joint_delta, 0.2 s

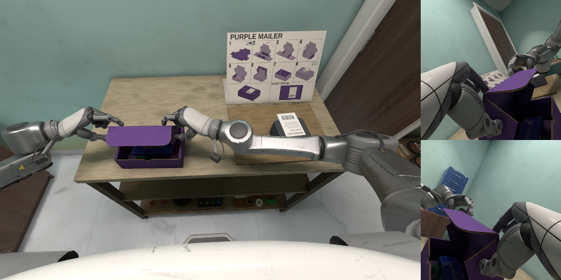R joints 42 39 -75 107 -53 -13 116, 498 110 981, 21 70 -68, 44 56 71, 27, tips 14 21 134, 17 80 135, 7 47 76, -10 44 68. L joints 9 72 -40 98 -8 47 71, 505 294 981, 15 -71 -68, -39 59 -71, 27, tips 14 -20 134, 17 -80 135, 7 -47 76, -11 -44 67. Torso joints 786. Base. Head -3 56. Camera 125 -2 1473, 55 -3 -83, -5 -100 0

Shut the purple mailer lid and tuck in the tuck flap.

R460484522488428532444497t499501500i500498500m500500497r500500497 L468477522493476528412498t500499500i500501500m500500498r500499498 E500499
